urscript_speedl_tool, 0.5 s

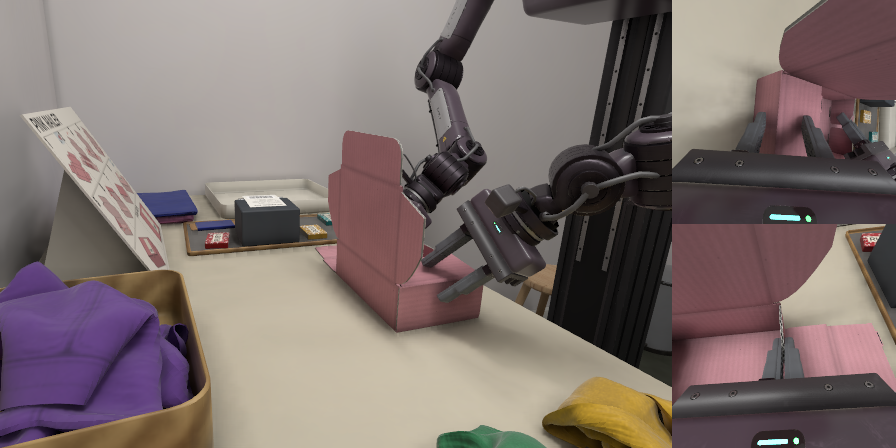R 56 251 724, -71 64 -29, -36 1 93, 2. L 149 220 538, -62 72 33, -30 -60 74, 44. Base. Camera 290, 1 27 96, 100 -4 0

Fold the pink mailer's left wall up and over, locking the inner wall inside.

speedl(in_tool([0.000, 0.001, 0.000, 0.00, 0.00, 0.00]), a=5) # right
rq_move(255) # right
speedl(in_tool([0.007, -0.006, 0.038, 0.52, 0.28, 0.32]), a=5) # left
rq_move(167) # left
set_base([0.000, 0.000, 0.000])
